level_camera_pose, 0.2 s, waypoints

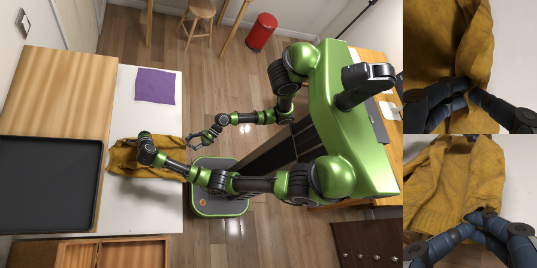R 228 1201 479, -82 54 -18, -25 -5 97, 0, tips 0 -2 141, 12 3 144, -12 5 144. L -18 1185 458, -13 95 27, -4 -28 96, 0, tips 0 6 141, 12 -8 144, -12 -7 144. Base. Camera 2041, 23 89 40, 97 -25 0
R557800370418554482475495597000t500500500i500500500m500500500 L496796365487595527496472596000t500500500i500500500m500500500 B500500500

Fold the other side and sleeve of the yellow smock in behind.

R557800368417553481466479592000t500517489i500484491m500483492 L496796362486594532495467594000t500481488i500517491m500516492
